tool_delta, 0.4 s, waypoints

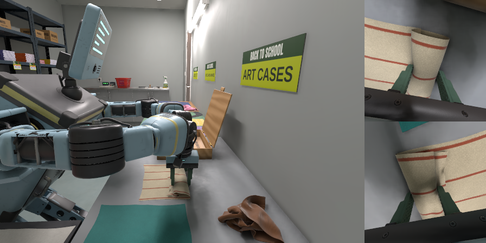R 1 381 630, -3 99 12, -100 -2 -6, 49. L -8 380 736, -3 99 -12, 100 4 8, 49. Base. Camera 398, 0 23 97, 100 -2 0

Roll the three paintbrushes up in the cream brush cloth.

R500494500500500500489 L500505500500500500489 B500500500
